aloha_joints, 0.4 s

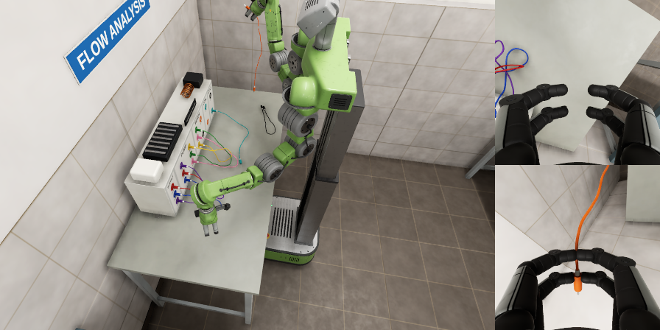R joints 55 12 83 63 133 133 0, 401 -640 585, 48 -63 -61, 37 77 -51, 0, tips 18 -6 131, 18 5 131, -18 11 129, -18 -11 129. L joints 46 -15 76 49 124 144 11, 374 496 193, 0 0 -100, -40 92 0, 26, tips 18 21 131, 18 -21 130, -18 -21 131, -18 21 131. Torso joints 847. Base. Camera 125 1012 1284, 11 -62 -78, -98 -18 0
[0.799, -0.265, 1.334, 0.862, 2.156, 2.508, 0.191, 0.21, 0.018, 0.021, 0.131, 0.018, -0.021, 0.130, -0.018, -0.021, 0.131, -0.018, 0.021, 0.131, 0.961, 0.204, 1.454, 1.101, 2.316, 2.330, -0.007, 0.00, 0.018, -0.006, 0.131, 0.018, 0.005, 0.131, -0.018, 0.011, 0.129, -0.018, -0.011, 0.129, 0.847, 0.000, 0.000, 0.000]

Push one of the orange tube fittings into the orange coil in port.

[0.799, -0.265, 1.334, 0.862, 2.156, 2.508, 0.191, 0.21, 0.018, 0.021, 0.131, 0.018, -0.021, 0.130, -0.018, -0.021, 0.131, -0.018, 0.021, 0.131, 0.962, 0.204, 1.454, 1.101, 2.317, 2.330, -0.007, 0.00, 0.018, 0.021, 0.104, 0.018, -0.033, 0.088, -0.018, -0.026, 0.094, -0.018, 0.025, 0.094, 0.847, 0.000, 0.000, 0.000]
